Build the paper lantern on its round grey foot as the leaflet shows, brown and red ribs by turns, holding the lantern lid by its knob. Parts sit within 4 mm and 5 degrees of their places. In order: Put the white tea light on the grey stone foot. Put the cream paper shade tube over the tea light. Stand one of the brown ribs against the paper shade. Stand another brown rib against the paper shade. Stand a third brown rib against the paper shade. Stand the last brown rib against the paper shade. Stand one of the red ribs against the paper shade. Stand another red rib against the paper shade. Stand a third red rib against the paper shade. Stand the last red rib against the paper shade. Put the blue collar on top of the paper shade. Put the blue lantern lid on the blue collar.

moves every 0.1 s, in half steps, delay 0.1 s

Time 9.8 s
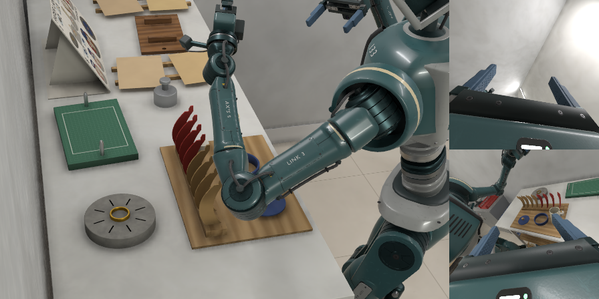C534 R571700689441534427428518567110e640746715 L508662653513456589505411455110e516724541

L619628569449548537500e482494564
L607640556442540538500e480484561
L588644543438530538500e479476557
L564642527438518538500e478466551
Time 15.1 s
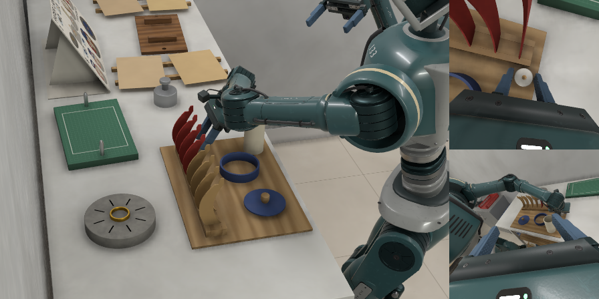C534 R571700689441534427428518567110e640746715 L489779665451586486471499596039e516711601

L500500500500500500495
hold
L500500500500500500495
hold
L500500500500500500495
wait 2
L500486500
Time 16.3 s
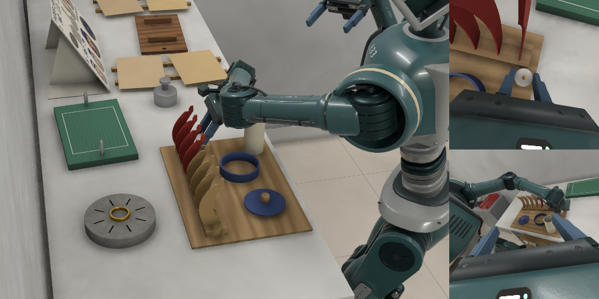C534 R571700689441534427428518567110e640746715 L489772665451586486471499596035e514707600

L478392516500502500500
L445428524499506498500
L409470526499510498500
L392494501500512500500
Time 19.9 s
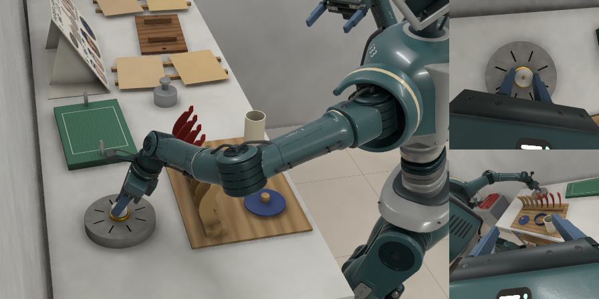C534 R571700689441534427428518567110e640746715 L442771584450586505510500600035e514699526

L500506500
L500504500
hold
hold
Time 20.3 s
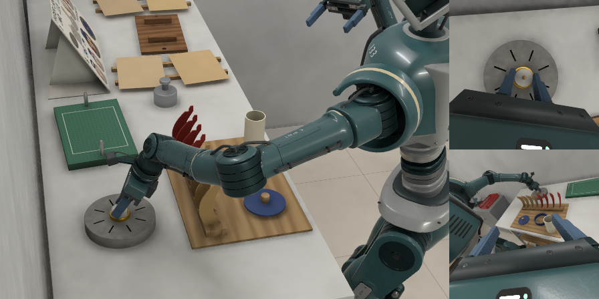C534 R571700689441534427428518567110e640746715 L442773584449586505510500600035e513699527

hold
L500500500502500499515
hold
hold
hold
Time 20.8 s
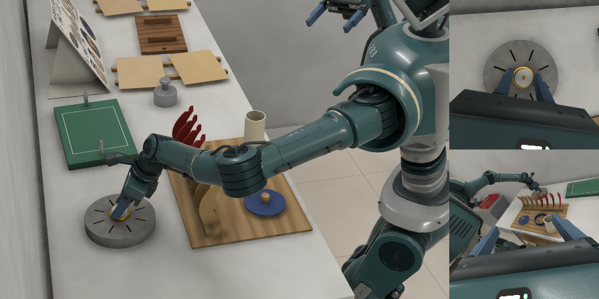C534 R571700689441534427428518567110e640746715 L442773584450586506510499600047e514699527

hold
hold
L504488498500500500522
L509472501
L517448504500502500500e507472482
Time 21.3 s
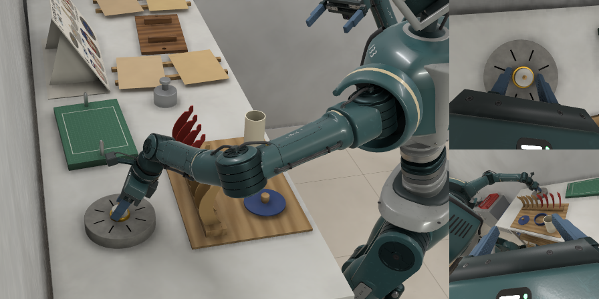C534 R571700689441534427428518567110e640746715 L442772584450586506510499600055e514699526

L528428510500506500500
L547422532499514498500
L562424554499522498500
L572426565499526498500
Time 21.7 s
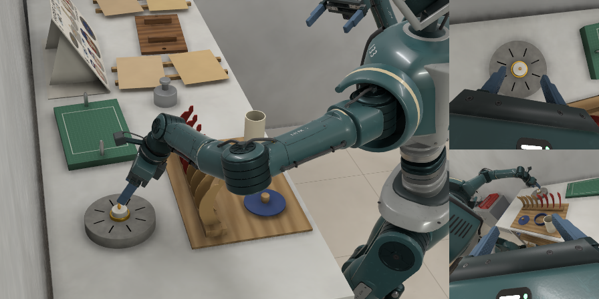C534 R571700689441534427428518567110e640746715 L449758588450586508515499599072e516693522

L575428568498528496500
L580440574498528496500
L584454579498528496500
L588468582498528496500e476486536
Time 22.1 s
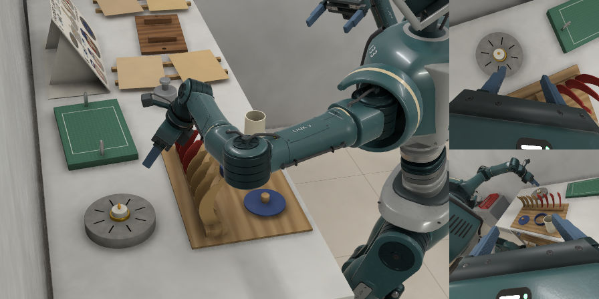C534 R571700689441534427428518567110e640746715 L465742603454587518535499594072e515690522

L590480583498528496500e474486546
L593490584498528496500e474492555
L591498585498528496500e471498565
L590504583499528498500e473502573
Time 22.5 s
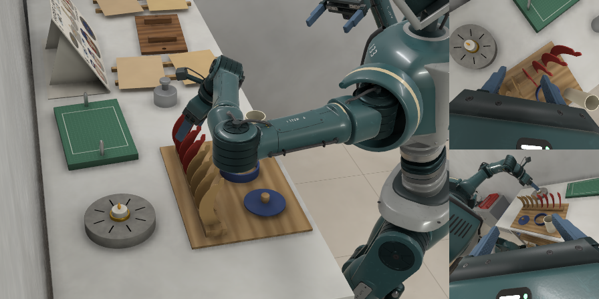C534 R571700689441534427428518567110e640746715 L485737621461588526554500584072e510687532

L593508584499528498500e474502581
L593514584498526496500e478504590
L590518583498526496500
L589522581499528498500
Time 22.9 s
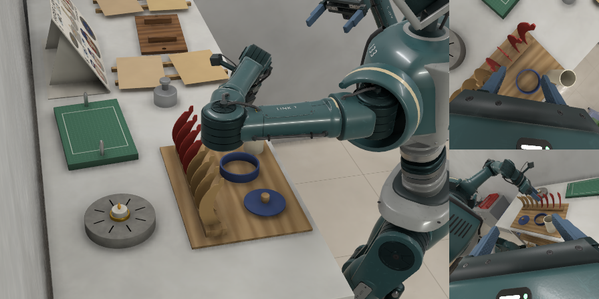C534 R571700689441534427428518567110e640746715 L506739640468589532570500571072e504688551

L586524578499526498500
L569532570499522498500
L547538558499516498500e508518569
L522536536500508500500
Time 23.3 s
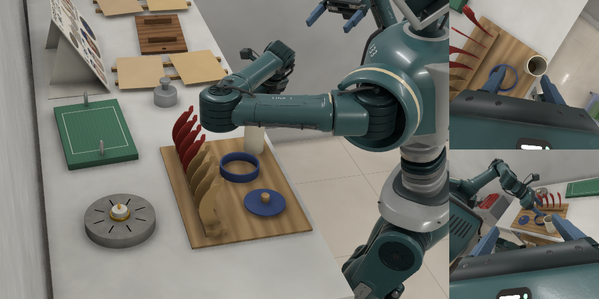C534 R571700689441534427428518567110e640746715 L524745658476590535583500556072e503692572

L503528518
L496516506
hold
hold
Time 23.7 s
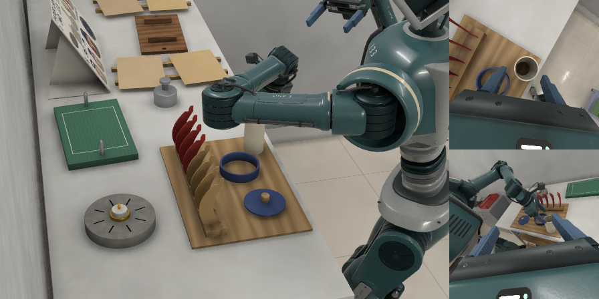C534 R571700689441534427428518567110e640746715 L527751663477590536585500553072e504695578

hold
L502508504
L503518507501500497500
L499532513
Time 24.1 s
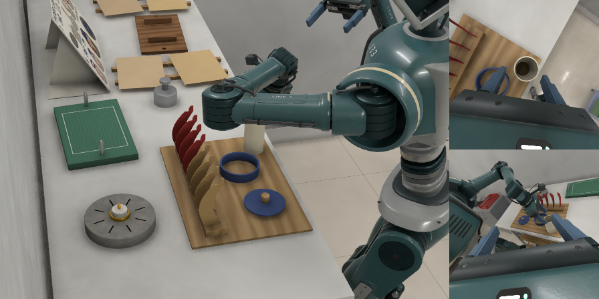C534 R571700689441534427428518567110e640746715 L527753664477590536585500553072e504695578

L493542518
L492540517
L492530512
L493524509
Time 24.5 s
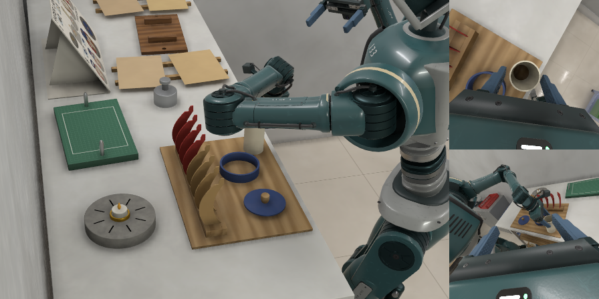C534 R571700689441534427428518567110e640746715 L525761667478591536585499553072e505700580

L497516508
L499508503
hold
hold
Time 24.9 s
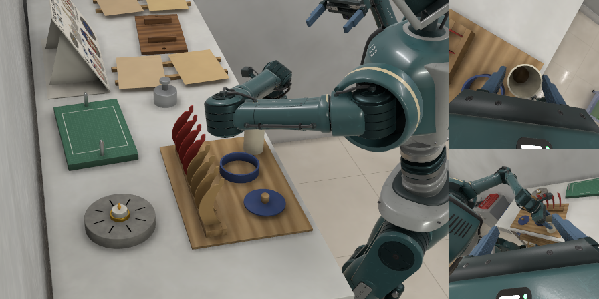C534 R571700689441534427428518567110e640746715 L525764668478590536585499553072e506702581

L500500500
L500500500500500500496
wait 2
L500500500500500500496
hold
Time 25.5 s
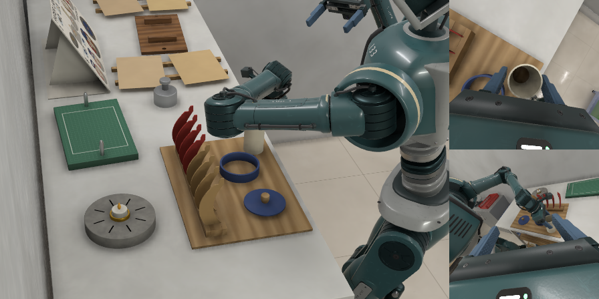C534 R571700689441534427428518567110e640746715 L525764668478590536585499553068e506702581

L498500501500500500496
hold
L500500500500500500496
hold
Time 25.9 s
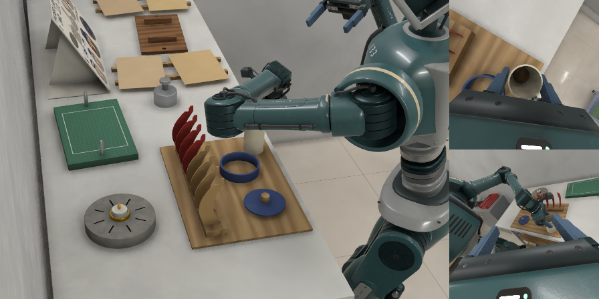C534 R571700689441534427428518567110e640746715 L524764668478590536585499553060e506702581

L500500500500500500496
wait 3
L500500500500500500496
hold
hold
L500488500
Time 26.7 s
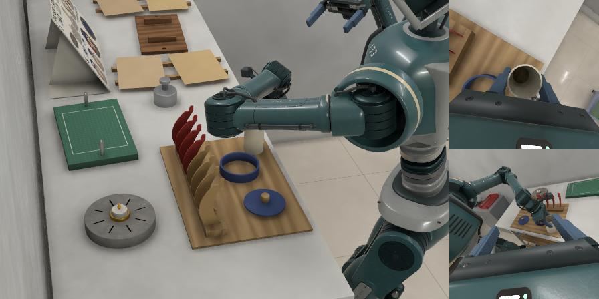C534 R571700689441534427428518567110e640746715 L524764668478590536585499553055e506702581

L500470500
L497444497e495466498
L493422494e492452491
L485404485498496501500e492442486
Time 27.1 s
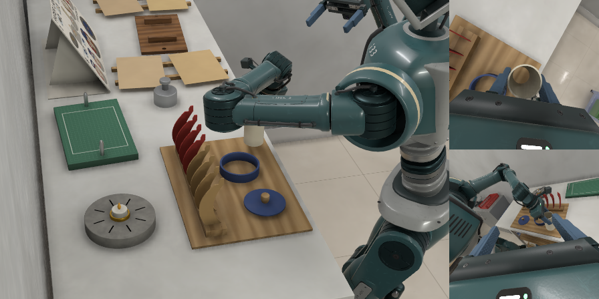C534 R571700689441534427428518567110e640745715 L524755668478590537585499553055e505698580

L476394474498492501500
L458400459500486500500
L441412445500482500500
L430434432500478500500
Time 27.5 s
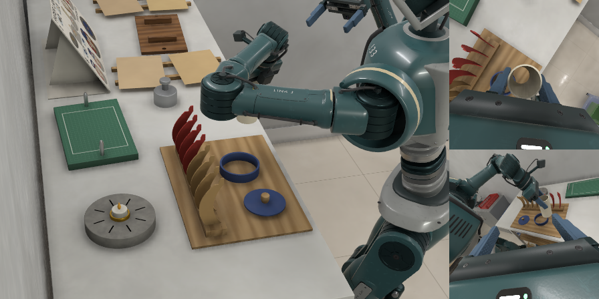C534 R571700689441534427428518567110e640746715 L517732661475590535580499560055e503686574

L421450423498476501500
L417464418498474501500
L414474417500474500500e511488419
L413484415500474500500
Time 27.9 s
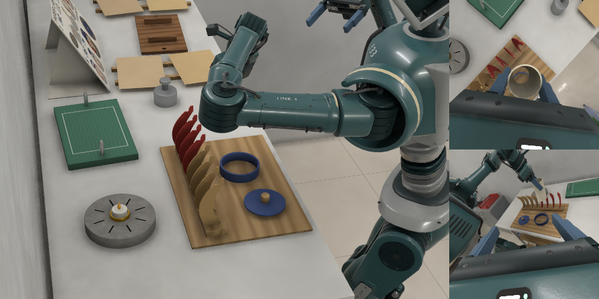C534 R571700689441534427428518567110e640746715 L500722643469590529568499574055e504682556

L413490413498474501500
L413496413498474501500
L413502413500474500500
L413510413500474500500
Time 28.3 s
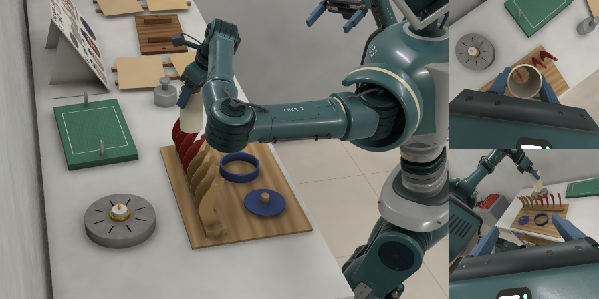C534 R571700689441534427428518567110e640746715 L480720624464591523552499586055e507682539

L413520415498474501500
L417534418498474501500e518508462
L420544421501474502500
L421552423501474502500
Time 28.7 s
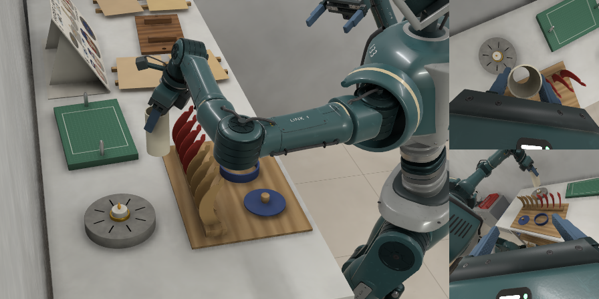C534 R571700689441534427428518567110e640746715 L461726605461591515534499594055e512684529

L426562425498474501500
L431566432498476501500
L439566439501478502500
L459562461501486502500
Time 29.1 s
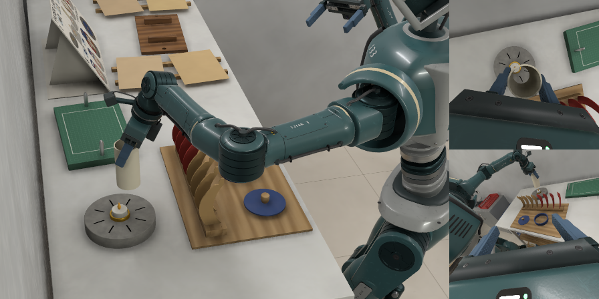C534 R571700689441534427428518567110e640746715 L445739588458591507515500599055e513689525

L481556482500494500500
L494542496
L500528500
L503514501
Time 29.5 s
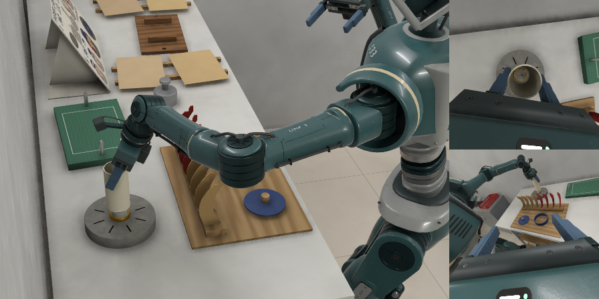C534 R571700689441534427428518567110e640746715 L441750584458591505510500599055e513692526

hold
hold
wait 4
L500502500
L500506500
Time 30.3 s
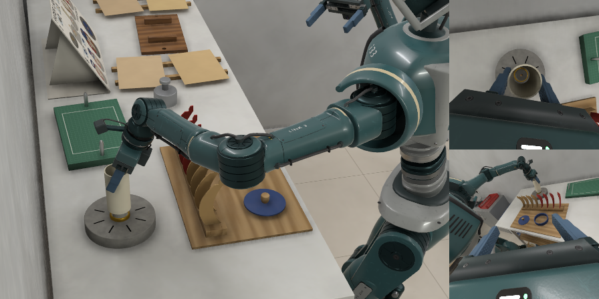C534 R571700689441534427428518567110e640746715 L441751584458591505511499599055e513693526

L501508502
L501508502501500502500
L500510500
L500510500
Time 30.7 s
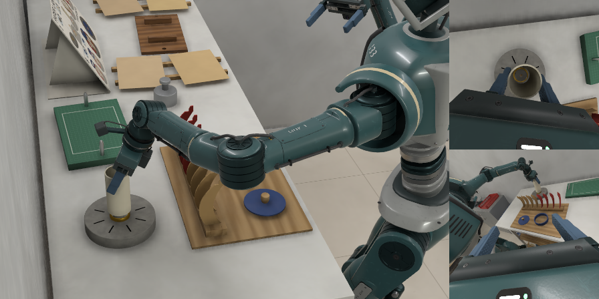C534 R571700689441534427428518567110e640746715 L441753585457590505510499599055e513693526

L500510500
L500510500
L500510500
L500510500
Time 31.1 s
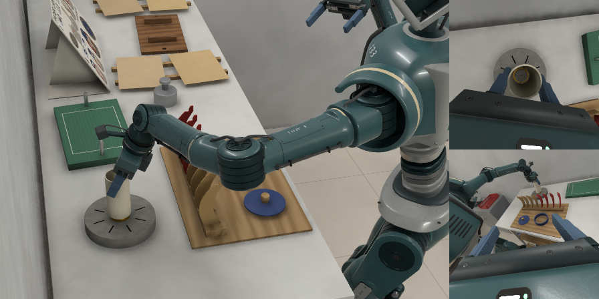C534 R571700689441534427428518567110e640746715 L441756584457590505511499599055e513694526

L500510500
L500510500
hold
L500502500
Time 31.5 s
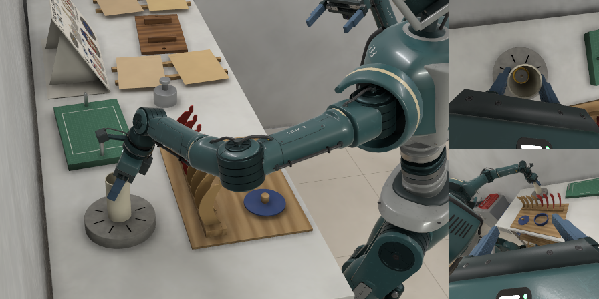C534 R571700689441534427428518567110e640746715 L441758584457590505511499599055e513695526

hold
hold
L500500500500500500518
hold
hold
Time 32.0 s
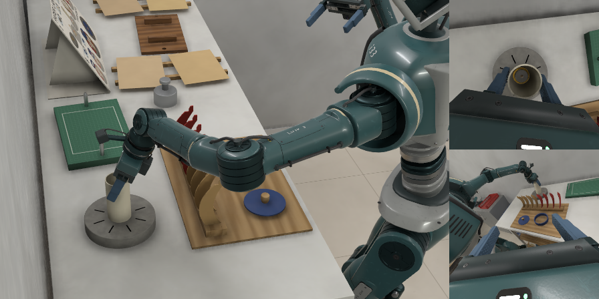C534 R571700689441534427428518567110e640746715 L441758584457590505511499599064e513695526

hold
L500496500e498488501
L504486500e499486498
L508468499e503488492
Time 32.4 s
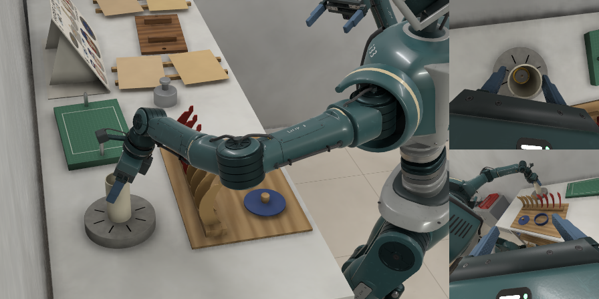C534 R571700689441534427428518567110e640746715 L441757584457590505511499599073e513694526

L512452497e506490489
L510450498e503484492
L508464499e502486495
L504480500e501494497
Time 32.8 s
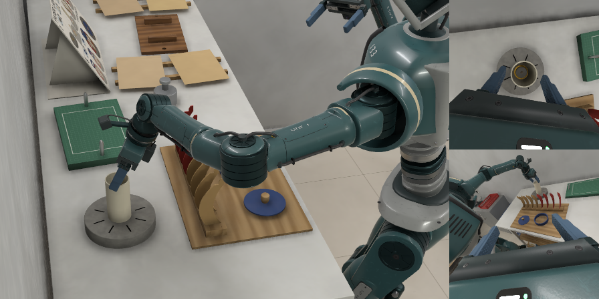C534 R571700689441534427428518567110e640746715 L444748584457590505511499599073e514691524

hold
hold
L500500500
hold
L505498502498498501460
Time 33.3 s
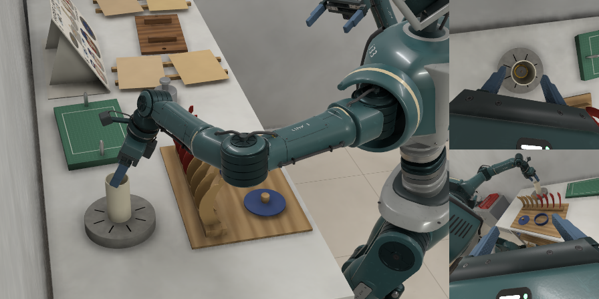C534 R571700689441534427428518567110e640746715 L444746584457590505511499599073e515690523

L515498504498496501460
L533496512500494500460
L556492519500490500460
L577488528500484500500
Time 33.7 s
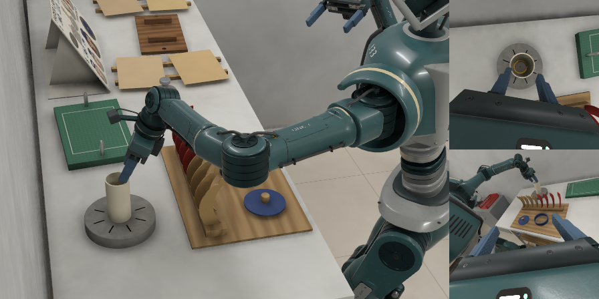C534 R571700689441534427428518567110e640746715 L449745586457590503507500600047e515690523

L595486533500482500500
L605486536500480500500
L607486537501480497500
L606486539501480497500
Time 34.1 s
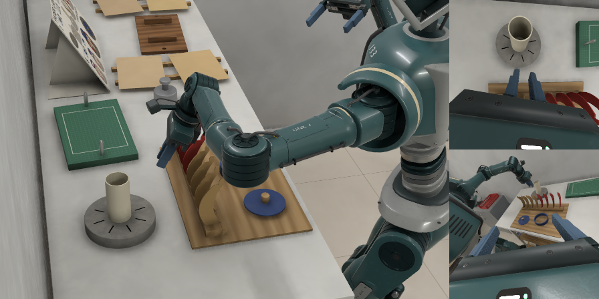C534 R571700689441534427428518567110e640746715 L471742594457590497492499600020e515690522

L606486539499478498500
L600486535500480500500
L587490530500484500500e476496552
L559500520499488498500e482496538
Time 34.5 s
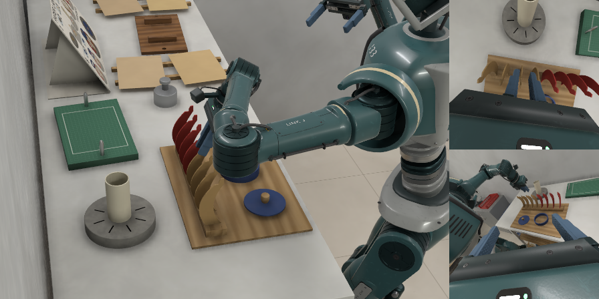C534 R571700689441534427428518567110e640746715 L493739602458590492478498597020e511690530

L526514510
L505518502499498498500
hold
hold
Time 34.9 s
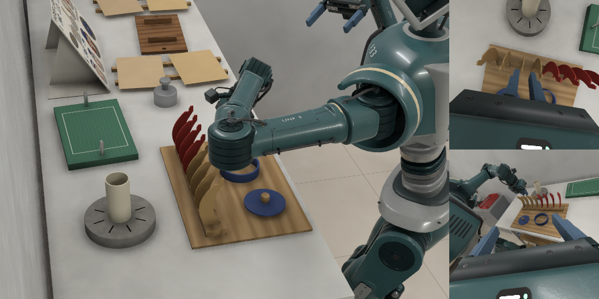C534 R571700689441534427428518567110e640746715 L499742604459591490473499596020e508690536

hold
L497510497
L493522494
L487536495
L481546495
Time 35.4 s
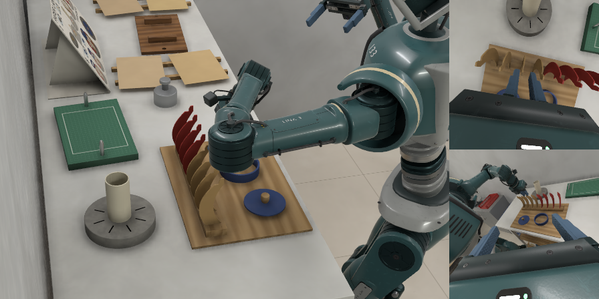C534 R571700689441534427428518567110e640746715 L498744603459591490473499596020e509691535

L479544496
L484536498
L488528498
L493518499
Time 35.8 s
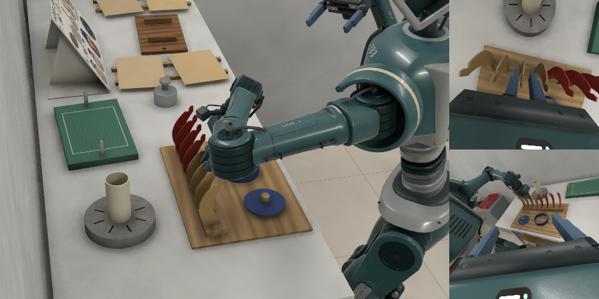C534 R571700689441534427428518567110e640746715 L494753602459591489473499596020e509695534

L495510498
hold
hold
hold
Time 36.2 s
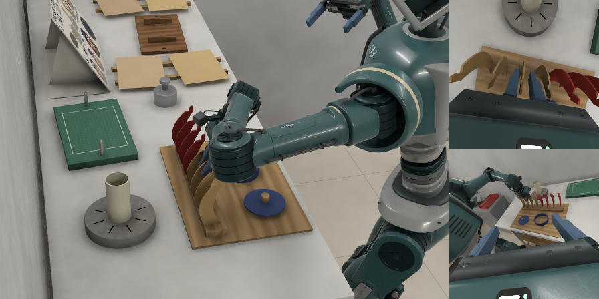C534 R571700689441534427428518567110e640746715 L493756602459591490473499596020e510696534

L502500499500500500480
hold
L500500500
hold
hold
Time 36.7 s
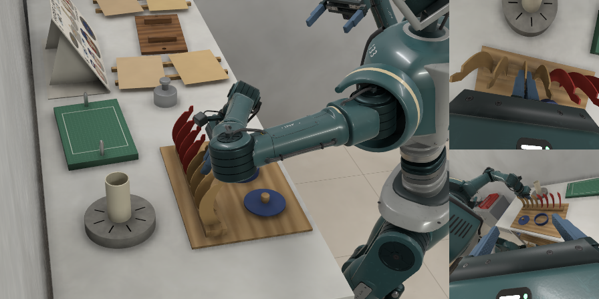C534 R571700689441534427428518567110e640746715 L493756602459591489473499596003e510696534

hold
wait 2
L500488500
L500474500
L499462498
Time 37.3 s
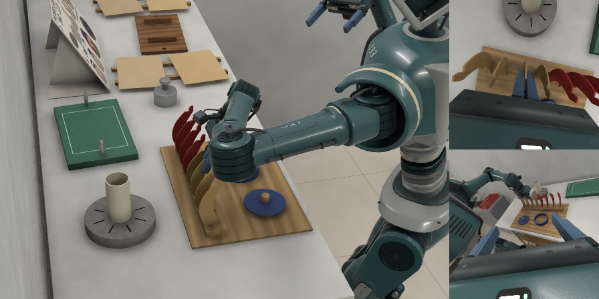C534 R571700689441534427428518567110e640746715 L493754602459591490474499596003e510695534

L493456494500498500500
L468458477500494500500e509478476
L443470455500490500500e517478464
L423484437500486500500e524484450
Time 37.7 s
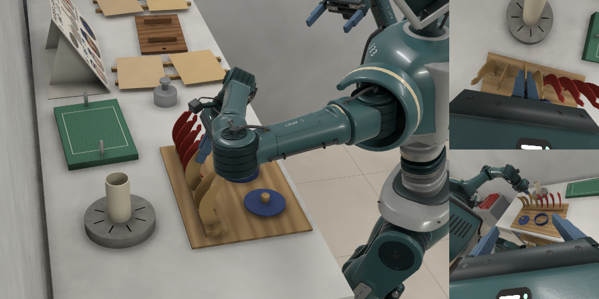C534 R571699689441534427428518567110e640745715 L488745598459591489470499596003e511692531

L412496427500484500500
L408500424498484501500
L406500423499484503500
L407500427501486502500
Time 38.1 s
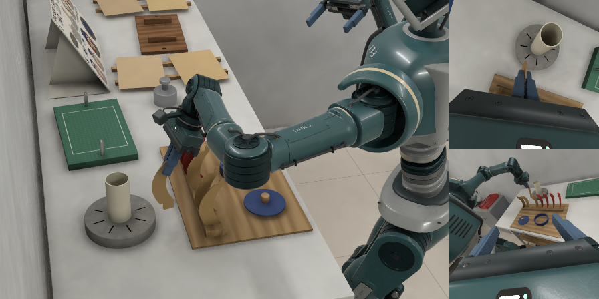C534 R571699689441534427428518567110e640746715 L469744582461591483459499591003e516690522

L406502427500486500500
L401502436498488501500
L394500452499492503500
L393500489499496503500e464494557
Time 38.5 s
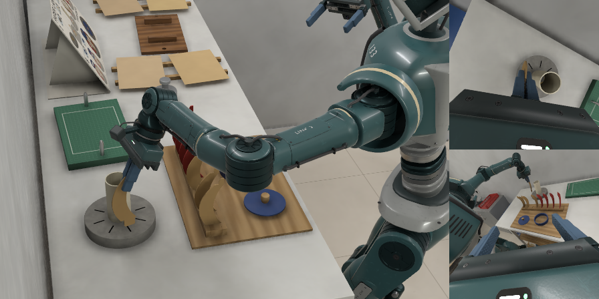C534 R571700689441534427428518567110e640746715 L447744567463591480450499587003e517690520

L401500527e455498583
L439502555e462502578
L479512563
L497516543
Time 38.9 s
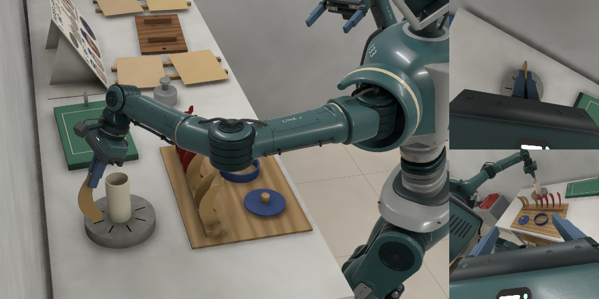C534 R571700689441534427428518567110e640746715 L430744573463590479449499586003e509690535

L501518517
L502514504
hold
hold
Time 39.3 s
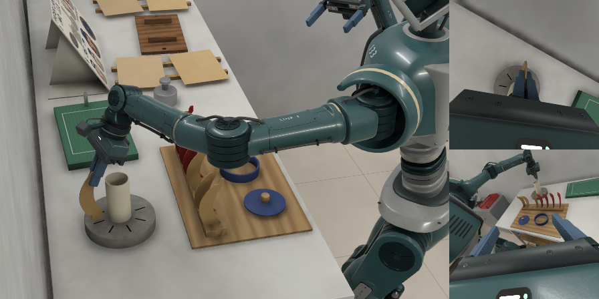C534 R571700689441534427428518567110e640746715 L430747576462590479449499586003e507691539

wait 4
L501502502
L503504503
L503506503
L502508499
